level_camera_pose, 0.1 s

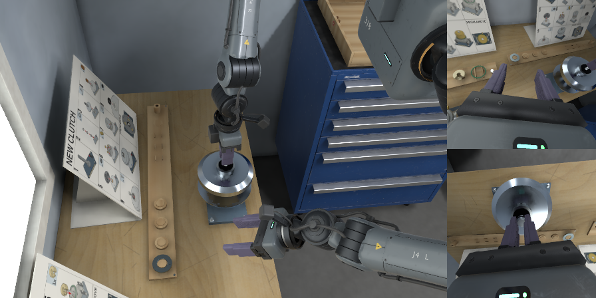R 34 904 768, 0 100 0, 23 0 -97, 16. L 52 858 503, -78 57 26, 31 0 95, 60. Base. Camera 1073, 2 75 66, 100 -3 0
R509726442500600500523500403016 L513715376422557526531500595060 B500500500

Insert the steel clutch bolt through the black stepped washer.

R509728442500600500523500403010
